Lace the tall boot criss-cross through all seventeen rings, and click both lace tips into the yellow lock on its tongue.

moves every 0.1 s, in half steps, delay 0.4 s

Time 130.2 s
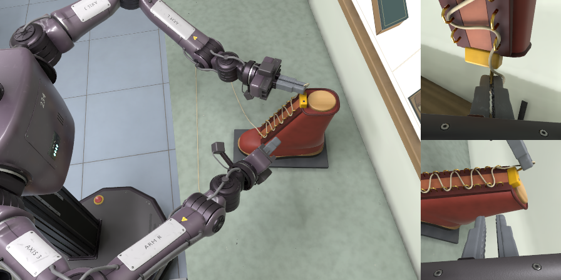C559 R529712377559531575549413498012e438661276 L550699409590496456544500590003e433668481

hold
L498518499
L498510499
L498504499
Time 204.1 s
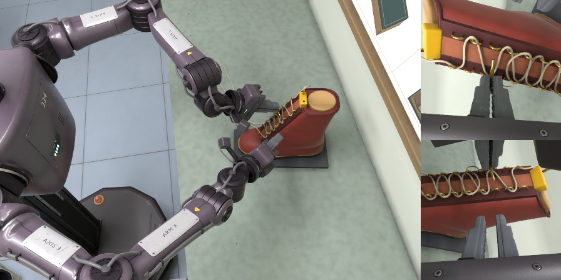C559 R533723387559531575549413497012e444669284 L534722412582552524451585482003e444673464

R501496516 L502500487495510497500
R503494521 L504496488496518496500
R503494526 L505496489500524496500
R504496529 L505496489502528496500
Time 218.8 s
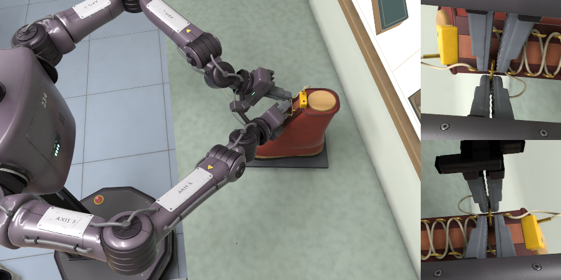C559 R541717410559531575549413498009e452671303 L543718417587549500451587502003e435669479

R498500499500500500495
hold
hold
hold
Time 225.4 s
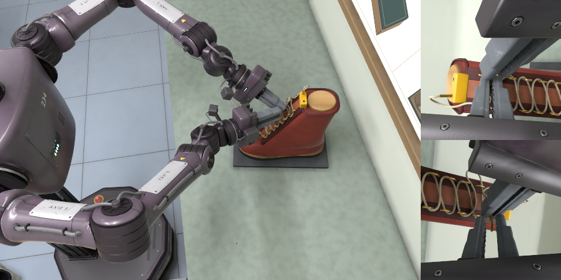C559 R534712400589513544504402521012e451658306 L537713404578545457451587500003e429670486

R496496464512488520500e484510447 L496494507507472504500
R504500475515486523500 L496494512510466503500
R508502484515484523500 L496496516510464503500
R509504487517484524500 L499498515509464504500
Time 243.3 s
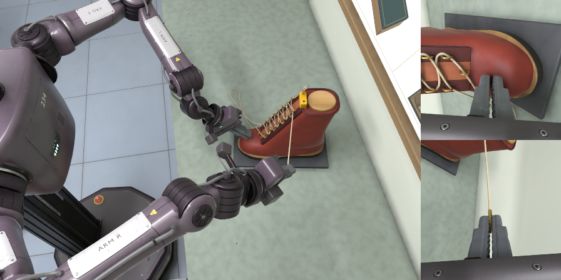C559 R533689345566558548554419524003e425641269 L515755410571570495430571504003e435676479

R482478464496496482500
R481480466496496482500
R481480466496496482500
R481478466495496479500
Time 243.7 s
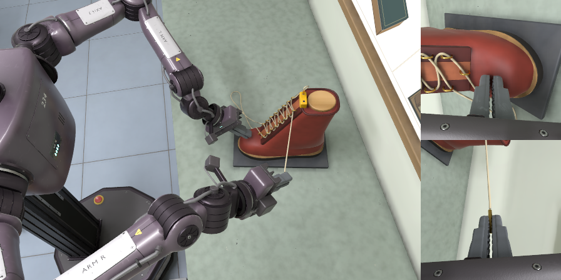C559 R530686339571551549542414529003e419645263 L515755410571570495430571504003e435677479

R481478466495496479500e471532477
R480478465494496481500e471532478
R478478464496496482500e466530478
R477476466496496482500
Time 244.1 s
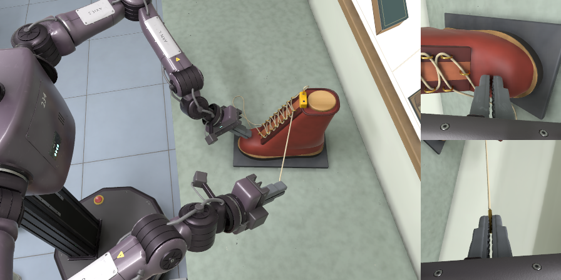C559 R527682332575543550529410534003e411649256 L515755410571570495430571504003e435677479

R477476466494496481500
R478478469496498482500
R486484479497498487500
R494492490
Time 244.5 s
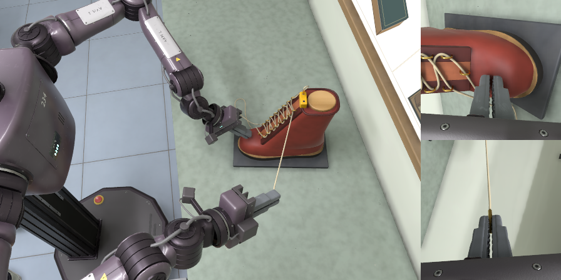C559 R523678326579534551515409539003e403656251 L515755410571570495430571504003e435676479

hold
hold
hold
hold
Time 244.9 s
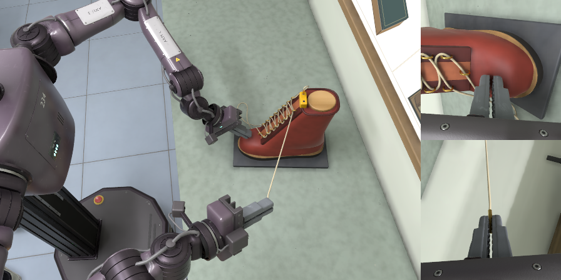C559 R520675322581528552505409542003e397661248 L515755410571570495430571504003e435676479

R498498504
R497498505
hold
hold
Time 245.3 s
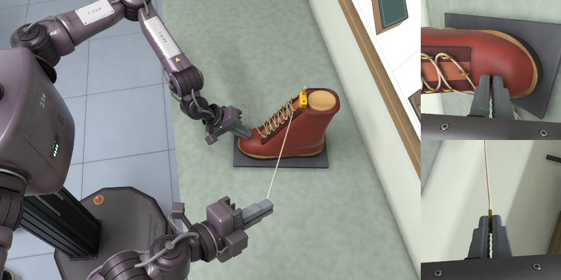C559 R519675321581528552504409542003e396662248 L515755410571570495430571505003e435676479

hold
hold
R495496497499500497500
R489492490498500495500
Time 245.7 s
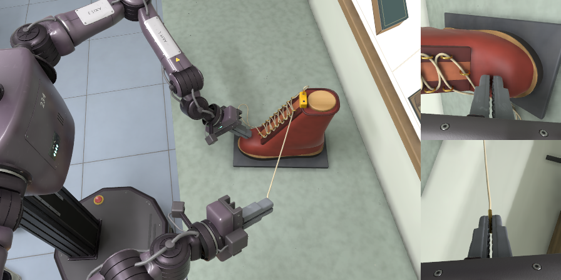C559 R519675321581528552504409542003e397662248 L515755410571570495430571505003e435676479

R487488487496498491500
R485486486496496489500
R482484482496496487500
R480482477496498487500
R477480475495498484500
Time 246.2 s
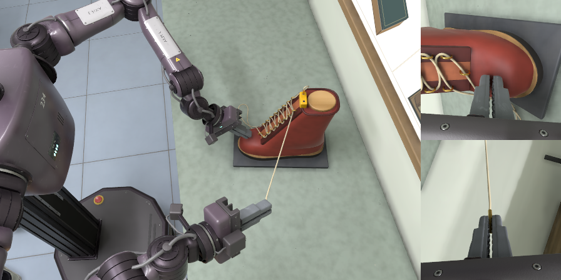C559 R518674320582526552502410543003e395663248 L515755410571570495430571504003e435676479

R473478473493498483500
R472476470495498484500
R472476470495496484500
R471476470495496484500
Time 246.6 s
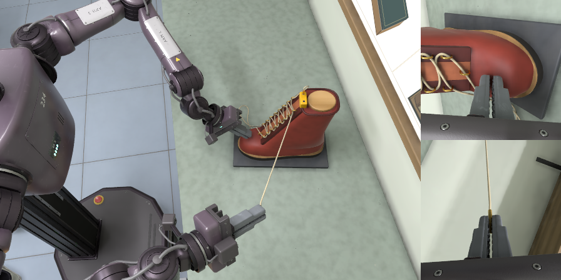C559 R515672316582520553492412546003e390667246 L515755410571570495430571504003e435676479

R471476468495498484500
R470476467495500484500
R469474469495500484500
R468474470494498486500e476530504
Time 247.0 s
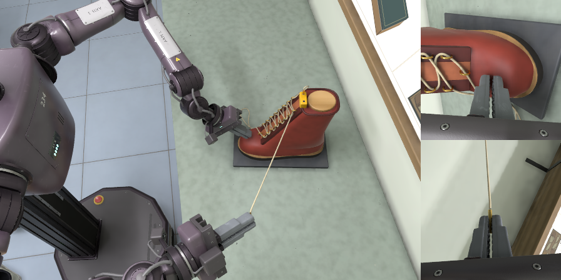C559 R509668312582513555480416550003e383673245 L515755410571570495430571504003e435676479

R468476470493498487500e478530504
R469478473495498488500e479526505
R469476473496500487500
R467474472496500487500
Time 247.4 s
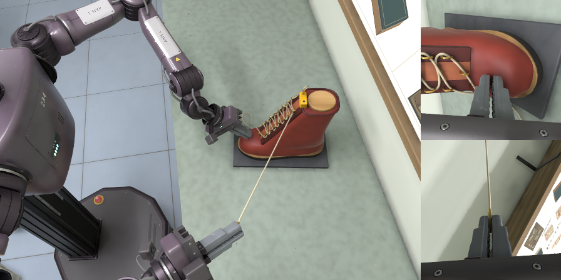C559 R504664306583507556470421554003e376679246 L515755410571570495430571504003e435676479

R465476471496500489500
R466478474496500491500
R466476474496500491500
R465476476497500492500
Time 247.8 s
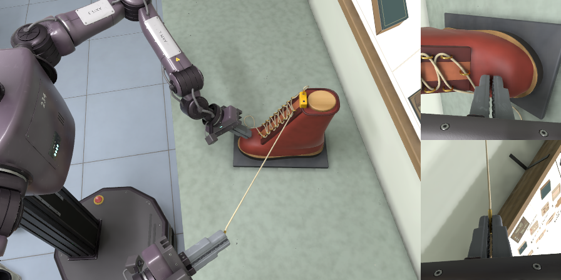C559 R497660301582502557463427557003e370686247 L515755410571570495430571504003e435677479

R464476473497502492500
R464476473496502494500
R463476475496502494500e487520509
R464478478498502495500
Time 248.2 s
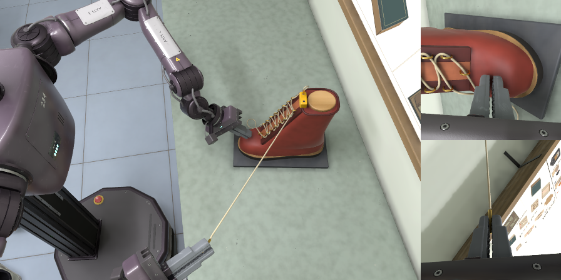C559 R492656297582499557458431559003e365690249 L515755410571570495430571504003e435677479

R464478478498502495500
R464478478499504497500
R462476477499504497500
R462476477499504497500
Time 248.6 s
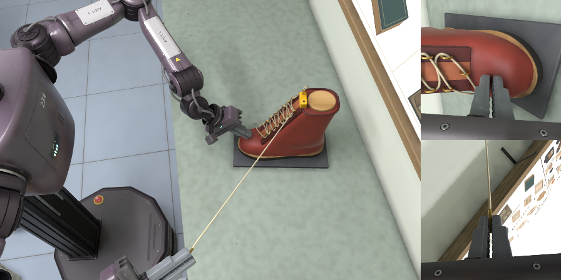C559 R484652292583497556456435561003e361694251 L515755410571570495430571504003e435677479

R462478477
R463476475500504500500e495512506
R462476477499504497500e497512505
R462474477499504497500
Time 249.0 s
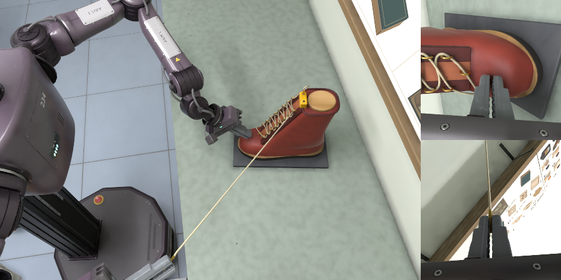C559 R478648289583496555456436563003e358697253 L515755410571570495430571504003e435677479

R462476474501504498500
R460476473501506498500
R458474472
R458474472499504497500
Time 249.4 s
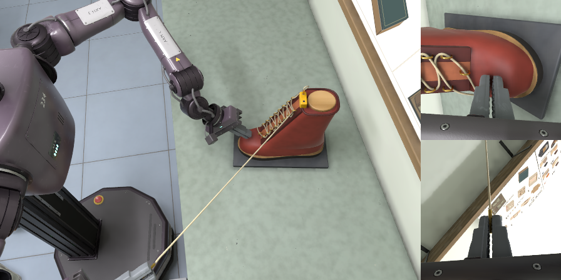C559 R470644285585497553457437565003e356700254 L515755410571570495430571504003e435677479

R458474472
R458474472501504498500e501506503
R458474472502506496500
R458474472
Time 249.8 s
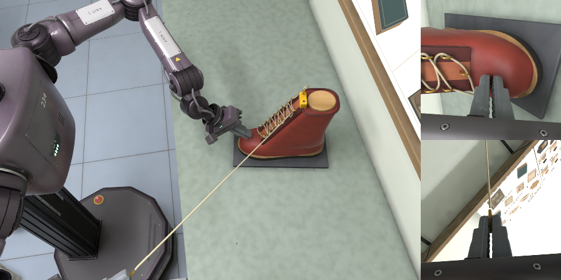C559 R464640282586497551458437566003e354701255 L515755410571570495430571504003e435677479

R458476472501504498500
R463478475501504498500
R470482480
R480488486
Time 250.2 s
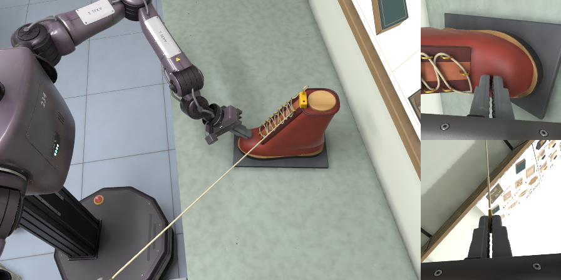C559 R456636278587497549460438567003e353702256 L515755410571570495430571504003e435676479

hold
hold
hold
hold
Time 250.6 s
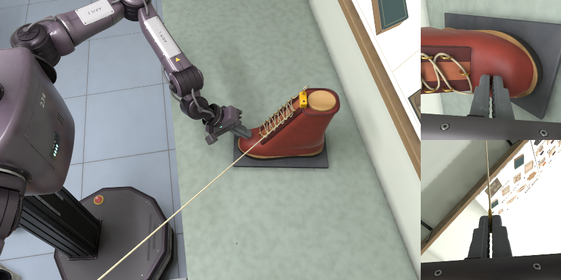C559 R450633274588496547460438568003e352701256 L515755410571570495430571504003e435676479

hold
hold
hold
hold
